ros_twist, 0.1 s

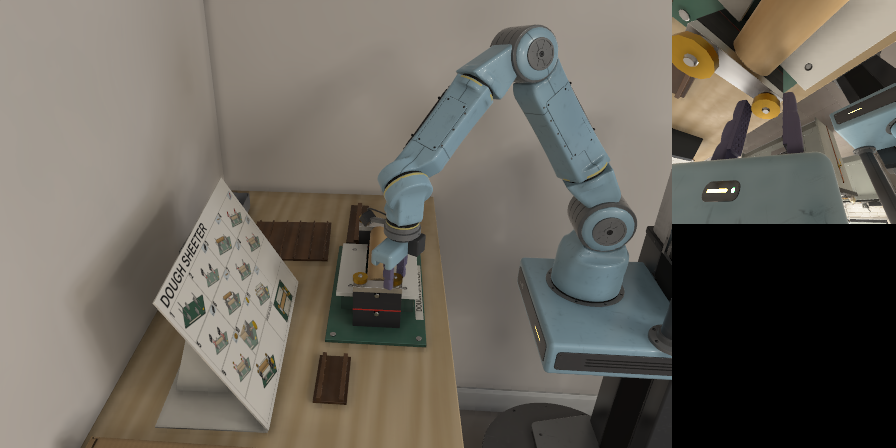R 485 173 126, 0 -1 -100, -50 -87 1, 38. Base. Camera 521 1126 783, 8 -86 -50, -100 -9 -1

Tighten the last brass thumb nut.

twist: {linear: {x: 0.012, y: 0.015, z: 0.003}, angular: {x: 0.01, y: 0.03, z: 0.35}}
gripper: {position: 0.019}
cmd_vel: {linear: {x: 0.000, y: 0.000}, angular: {z: 0.00}}
